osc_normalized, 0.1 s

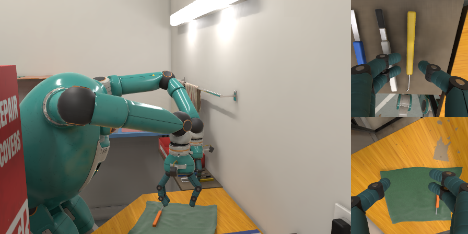R 442 -359 849, -1 0 -100, -99 16 1, 61, tips 0 -39 145, 12 39 147, -12 38 147. L 522 176 732, 5 1 -100, 21 -98 0, 26, tips 0 22 145, 12 -21 147, -12 -21 147. Base. Camera 450 -1302 1276, -2 98 -18, 100 2 0

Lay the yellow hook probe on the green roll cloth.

[0.000, 0.000, 0.000, 0.000, 0.000, 0.000, 0.03, 0.000, 0.000, 0.000, 0.000, 0.000, 0.000, 0.000, 0.000, 0.000, 0.001, 0.000, -0.013, 0.000, 0.000, 0.000, 0.58, 0.000, 0.000, 0.000, 0.000, 0.000, 0.000, 0.000, 0.000, 0.000, 0.000, 0.000, 0.000]
